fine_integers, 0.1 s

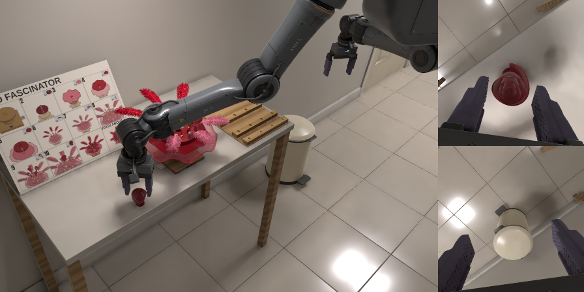R 509 -126 928, 0 0 -100, 0 100 0, 94. L 29 742 858, 0 0 -100, 26 96 0, 54. Base. Camera -804 737 1703, 75 -21 -63, -23 -97 5
50924,-12570,92779,0,-31416,-12,9400,2948,74200,85780,4185,31120,-65,5390,0,0,0

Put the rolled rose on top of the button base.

50941,-12574,92778,0,-31416,-9,9400,2946,74145,84718,4189,31136,-39,5390,-4,-3,1
